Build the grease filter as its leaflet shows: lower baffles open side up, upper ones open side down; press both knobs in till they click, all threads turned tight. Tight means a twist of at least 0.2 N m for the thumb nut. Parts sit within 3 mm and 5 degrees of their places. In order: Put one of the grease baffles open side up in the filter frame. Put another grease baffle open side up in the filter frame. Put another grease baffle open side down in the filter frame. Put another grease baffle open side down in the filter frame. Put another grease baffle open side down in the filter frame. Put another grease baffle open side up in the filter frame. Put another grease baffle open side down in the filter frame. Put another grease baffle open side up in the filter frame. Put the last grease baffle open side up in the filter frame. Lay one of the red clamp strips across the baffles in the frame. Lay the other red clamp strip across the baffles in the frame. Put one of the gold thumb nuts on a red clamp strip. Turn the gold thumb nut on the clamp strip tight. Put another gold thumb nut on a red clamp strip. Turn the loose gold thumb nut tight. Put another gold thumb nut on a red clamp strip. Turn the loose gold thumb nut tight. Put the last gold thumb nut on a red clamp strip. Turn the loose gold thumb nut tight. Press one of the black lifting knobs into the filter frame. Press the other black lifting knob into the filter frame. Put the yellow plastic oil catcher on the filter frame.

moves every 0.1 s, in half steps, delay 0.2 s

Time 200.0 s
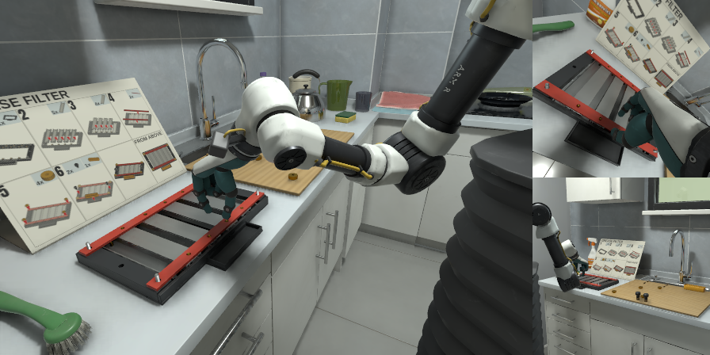C525 R477574370499600501412498548014t515526624i515567625m506543571r490540565l479539559e569557383

Rt500469500i506531500m498543550r500500501
Rt501471497i505524498m499558540
Ri506515497m502550517
Rt500491498m502526502
Rm502510499
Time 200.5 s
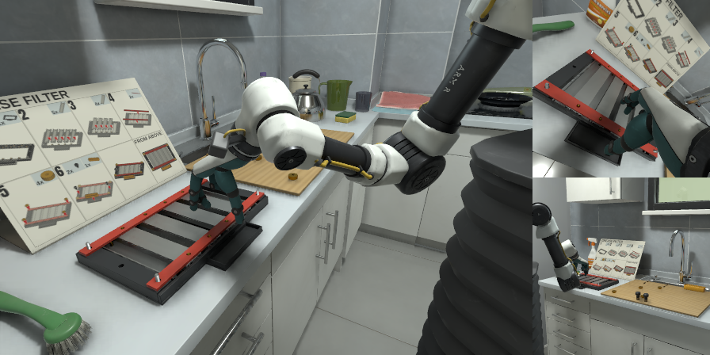C525 R477574370499600501412498548087t515493624i521602626m504589626r490540566l479539559e569557383

hold
R504494499t500511501i500493501m500493500
R516482500500504500500i500488501m500488500
R534472503500510500500t500515501i500487500m500488500
R566474507498518500500t500512500i500490500m500488500
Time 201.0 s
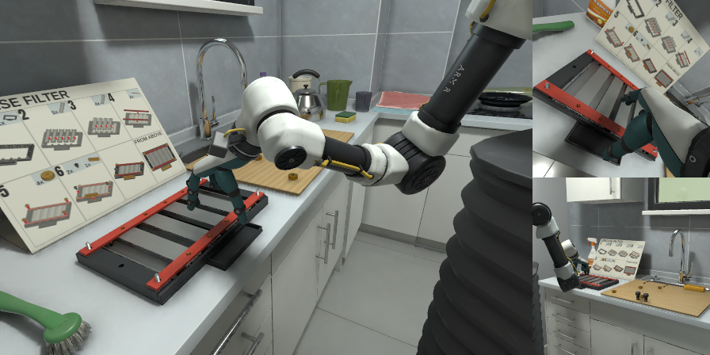C525 R478573370499600501412498548093t515494624i524601626m506602625r490540566l479539559e570557383

R587486510498524498500t500513500i500489500m500488500
R585496510498524498500t500513500i500488500m500488500
R564498507500518498500t500513500i500489500m500488500
R534498503500510498500t500511500i500488500m500488500
Rt500499500i500499500m500499500
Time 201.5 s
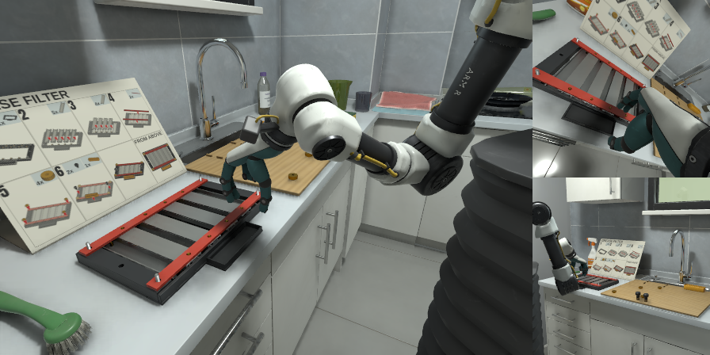C525 R493570372499600500421499561053t515513624i524581626m506582625r490540566l479539559e578559384

Rt501506499i500495499m500496499r500500498l500500499
R500498498t500503500i500497500m500496500r499500500l501500500
Rt500504500i500495500m500495500r500500501
Rt500502500i500499500m500499500r500500501 B500499498
Rt501511498i500494499m500495499r500501498l500500498 B501497488
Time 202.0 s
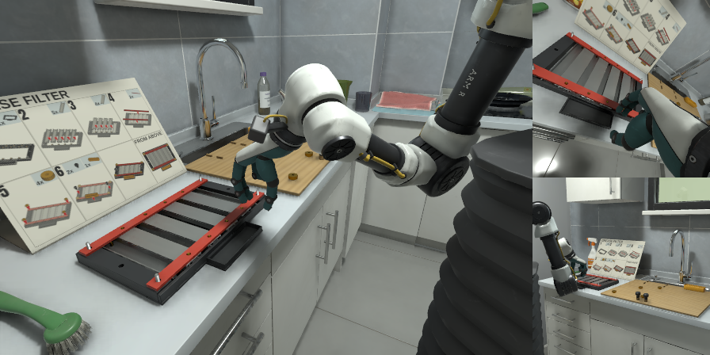C525 R496570372500600500423500563035t515522624i524572625m506572625r490540565l479539559e581559383

Rt500501500i500499500m500499500r500500499l499500500 B503492472
Rt500498500r500500501l500500501 B504487456
Rt499494501i500503501r500500501l500500501 B505483443
B505480433
Ri500501500 B506479428
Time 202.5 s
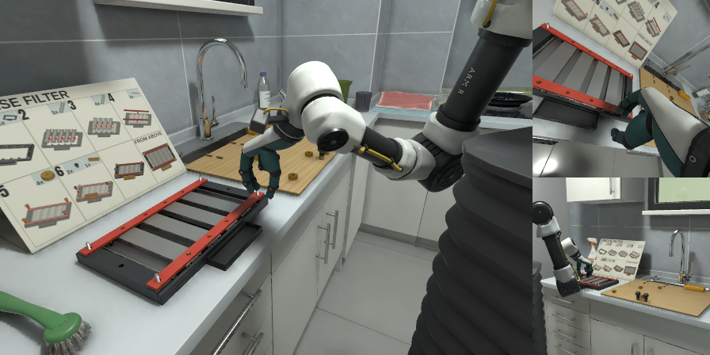C525 R499570386500600500429500570030t515525624i524570625m506570625r490540566l479539559e584559388

B506479427
B505481432
B505482440
B504486452
B503491467
